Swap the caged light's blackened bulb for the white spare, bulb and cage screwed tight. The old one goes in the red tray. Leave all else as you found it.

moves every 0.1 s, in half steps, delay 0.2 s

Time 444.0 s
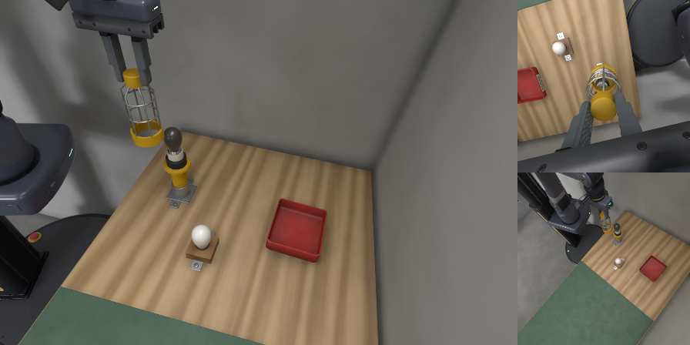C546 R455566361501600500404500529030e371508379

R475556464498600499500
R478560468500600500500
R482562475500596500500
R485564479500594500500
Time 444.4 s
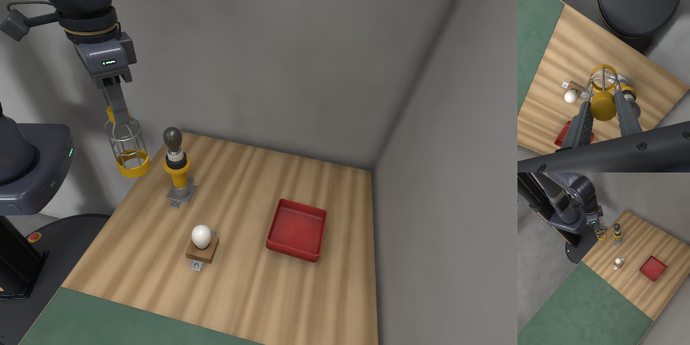C546 R449578352500600500451500587030e369507378

R487568483500594500500
R489568487500594500500
R492568490500592500500
R495570492500590500500
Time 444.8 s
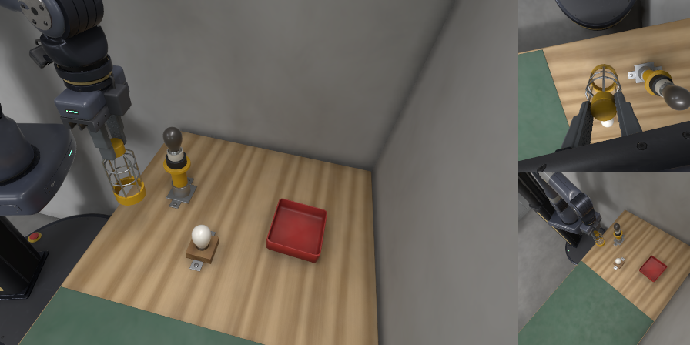C546 R446593347500600500522500598030e370508376

R496570495500580500500
R497568498500564500500
R498558499498540499500
R500548500500518500500
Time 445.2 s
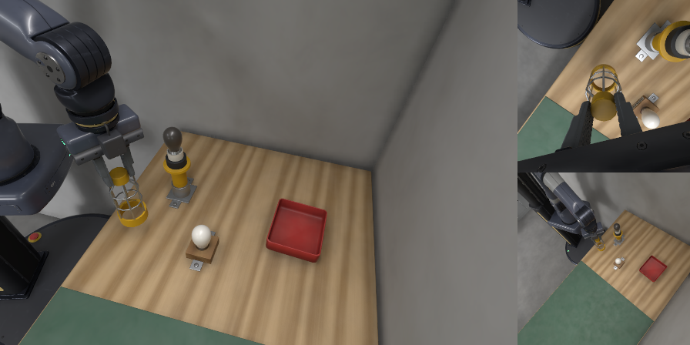C546 R445609346500600501578500563030e376509373

R500534500500506500500
R498522499
R497510501
hold
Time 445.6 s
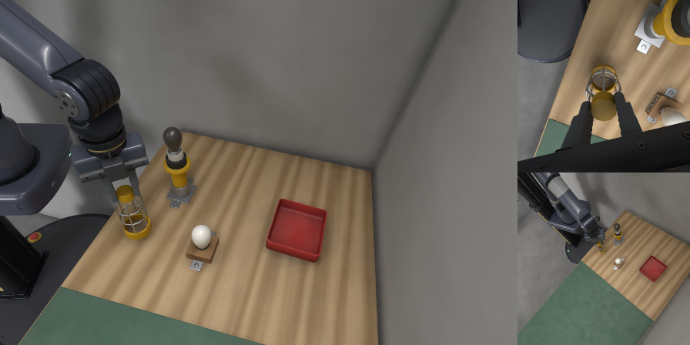C546 R445620345500600500588500547030e381511371

hold
R500502500500500500525
hold
hold
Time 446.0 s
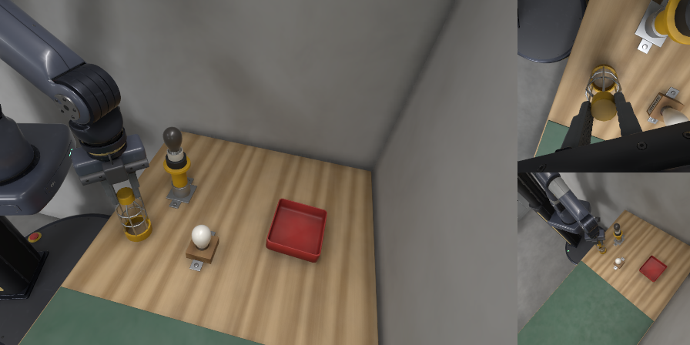C546 R445621345500600500588500547031e381511371

hold
hold
hold
hold
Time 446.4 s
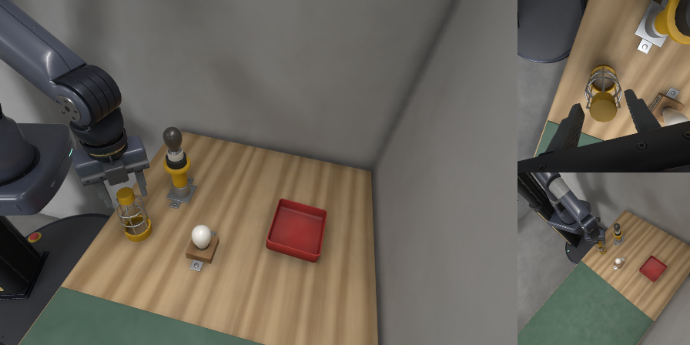C546 R445621345500600500588500547055e382511371

hold
R499480502500502500507
R501462503500506500500
R508454514500522500500
R518452528500540500500
R527454540500560500500
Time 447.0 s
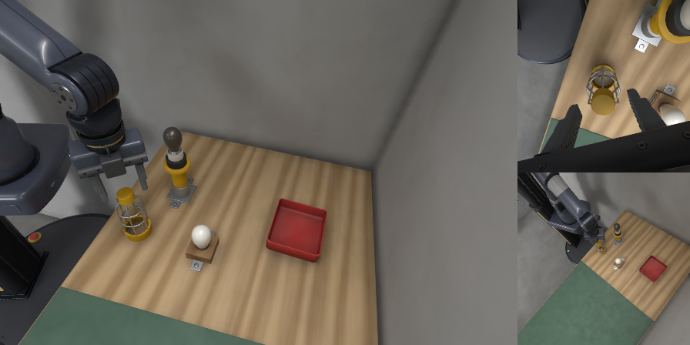C546 R445616346500600500590500543062e379511372

R530456547500576500500
R532458550500582500500
R532462550500582500500
R536466552500584500500
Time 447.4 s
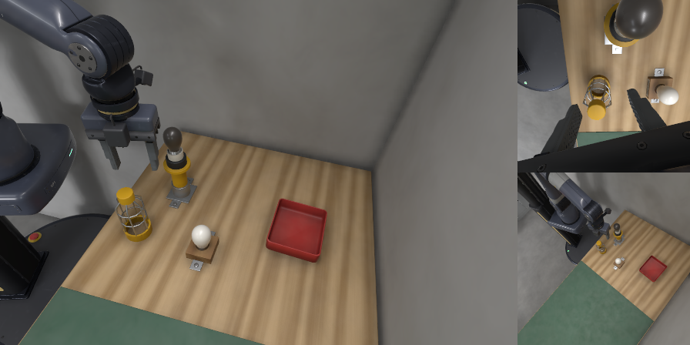C546 R451606355500600500600500496062e377510376

R535470554501586498500
R533476553501584498500
R532482550500584500500
R525498539500586500500
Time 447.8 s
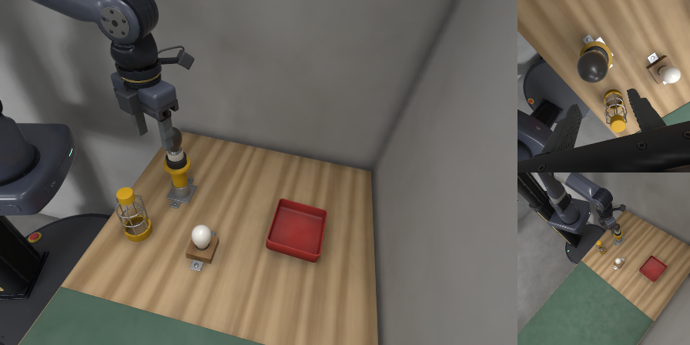C546 R459599367500600500578500437062e379510379

R516514524501586498500
R507532511501568498500
R501548503500546500500
R498546499500524500500
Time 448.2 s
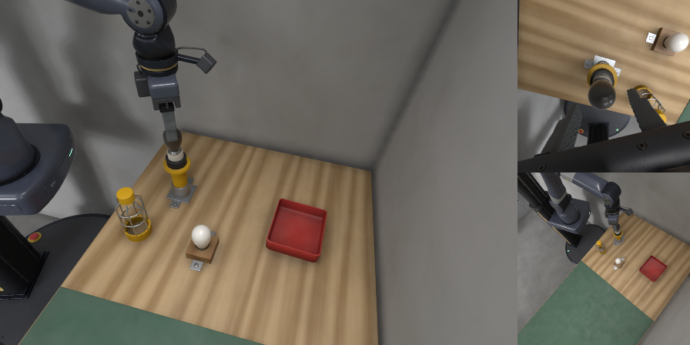C546 R464599375500600500526500403062e383511381

R498532499500508500495
R498516499
hold
R498500499501500498495
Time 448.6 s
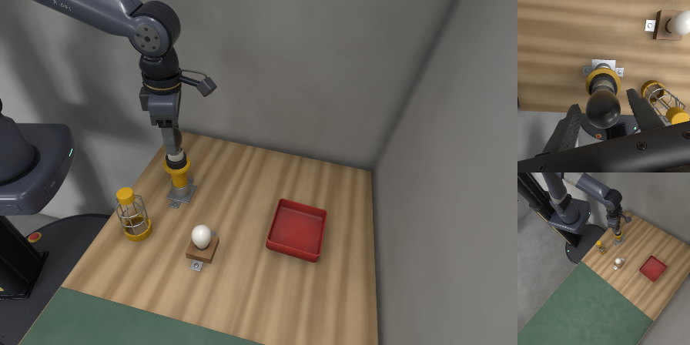C546 R464608375500600500510500401057e387513380

hold
R498498499500500500495
hold
R500498500500498500495
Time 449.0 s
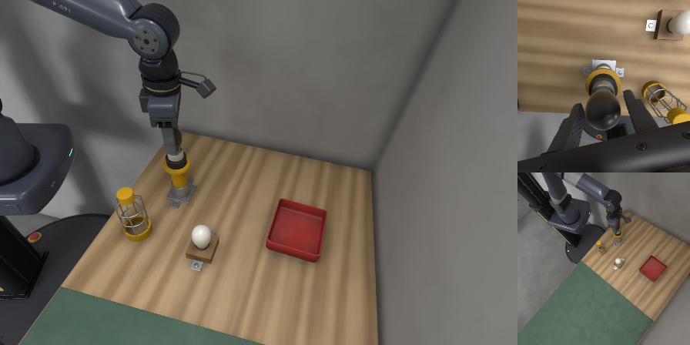C546 R464609375500600500510500401048e387513380

hold
R498500499500500500495
R498500499
R498500499500500500495
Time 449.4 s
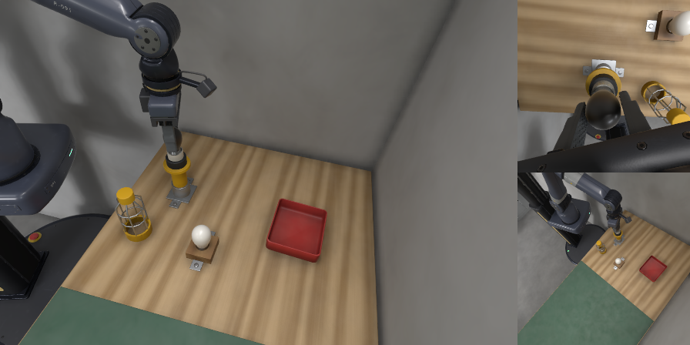C546 R464608375500600500511500401039e387513380

hold
R498500499500500500495
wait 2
R499500497500472500500
R499500497500442500500
R498500499500416500500
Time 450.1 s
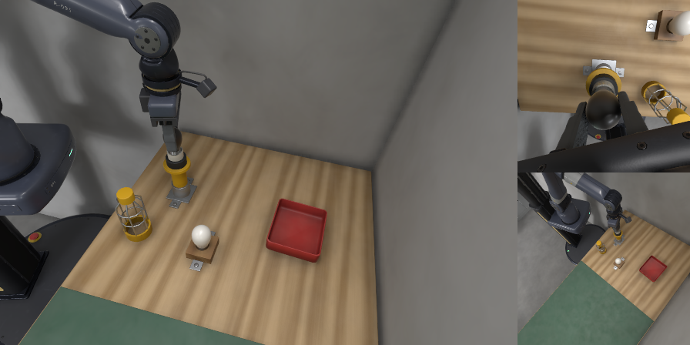C546 R464608375500600500511500401038e387513380

R498500499500398500500
R498500499500392500500
R498500499500390500500
R498500499500390500500
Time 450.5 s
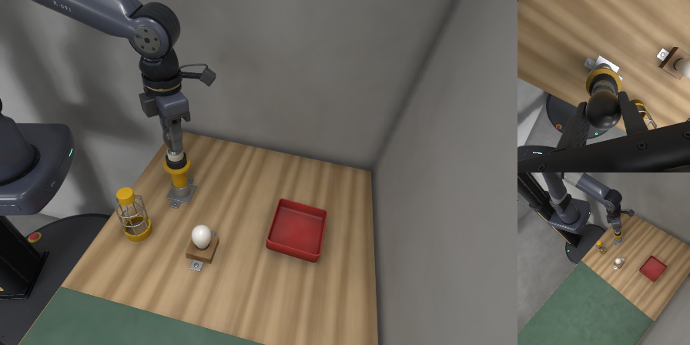C546 R464608375500600500565500424038e387513380

R498498499500390500500
R498498499500390500500
R498500499502390501500
R498498499499390502500
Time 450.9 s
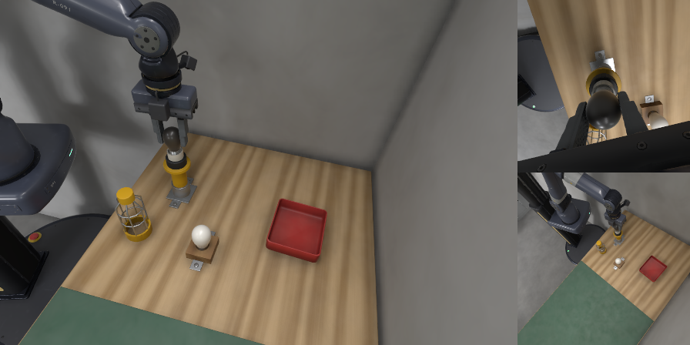C546 R464608375500600500600500497038e387513380

R497498498499392502500
R497498498500392500500
R497498498499390502500
R497498498499388502500
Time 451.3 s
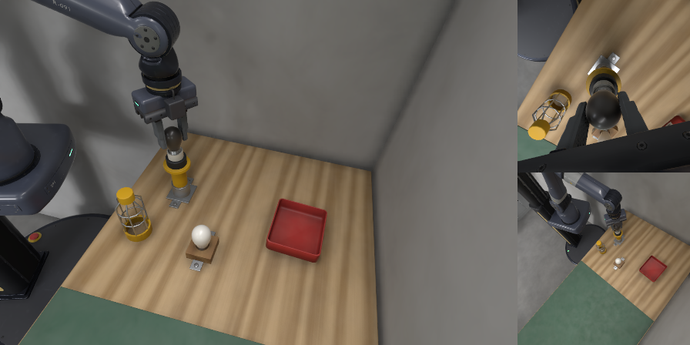C546 R464608375501600500570500572038e387513380

R497498498499390502500
R497498498499392502500
R497498498499390502500
R497498498499388502500
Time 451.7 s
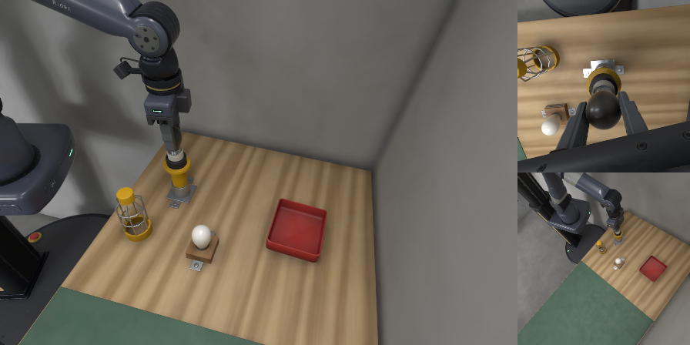C546 R464608375501600500484500599038e387513380

R497498498500390500500
R497498498500390500500
R497498498500390500500
R498498496500388500500
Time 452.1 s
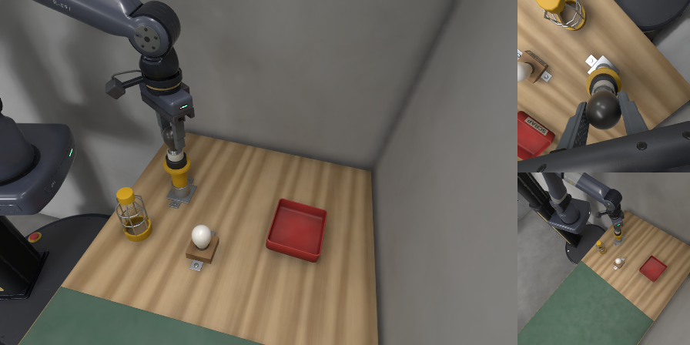C546 R464608375500600500422500562038e387513380

R498498496499390502500
R498498496500392500500
R498498496500392500500
R498498496500390500500
